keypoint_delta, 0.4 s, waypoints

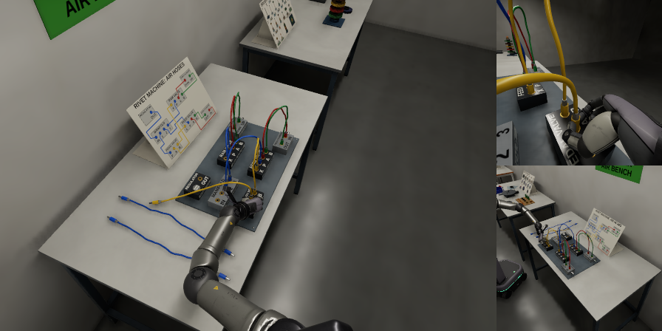R 56 1070 755, -9 70 71, 99 -3 16, 3, tips 22 28 90, 15 48 91, 5 38 52, -9 37 47. Base. Camera 1118, 3 76 65, 100 -4 0

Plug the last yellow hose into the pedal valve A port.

R500500500495501499504501500t500498500i500501500m500500500r500500500 B500500500
